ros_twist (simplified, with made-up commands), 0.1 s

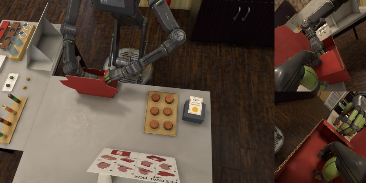R 509 -36 797, 1 0 -100, -14 99 0, 40, tips 15 19 124, 21 73 125, 4 76 125, -12 76 122, -27 78 109. L 479 104 875, 4 -24 -97, -32 92 -24, 59, tips 15 -10 125, 22 -85 125, 4 -83 125, -13 -83 122, -27 -86 109. Base. Camera 1043 466 2011, -41 -15 -90, -27 96 -4

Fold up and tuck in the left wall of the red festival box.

right_twist: {linear: {x: 0.000, y: 0.000, z: 0.000}, angular: {x: 0.00, y: 0.00, z: 0.00}}
right_gripper: {position: 0.045}
right_thumb: {thumb_x: 0.000, thumb_y: 0.000, thumb_z: 0.000}
right_index: {index_x: 0.000, index_y: 0.000, index_z: 0.000}
right_middle: {middle_x: 0.000, middle_y: 0.000, middle_z: 0.000}
right_ring: {ring_x: 0.000, ring_y: 0.000, ring_z: 0.000}
right_little: {little_x: 0.000, little_y: 0.000, little_z: 0.000}
left_twist: {linear: {x: 0.029, y: -0.044, z: -0.061}, angular: {x: 0.24, y: -0.14, z: -0.52}}
left_gripper: {position: 0.061}
left_thumb: {thumb_x: 0.000, thumb_y: 0.000, thumb_z: 0.000}
left_index: {index_x: 0.000, index_y: 0.000, index_z: 0.000}
left_middle: {middle_x: 0.000, middle_y: 0.000, middle_z: 0.000}
left_ring: {ring_x: 0.000, ring_y: 0.000, ring_z: 0.000}
left_little: {little_x: 0.000, little_y: 0.000, little_z: 0.000}
cmd_vel: {linear: {x: 0.000, y: 0.000}, angular: {z: 0.00}}
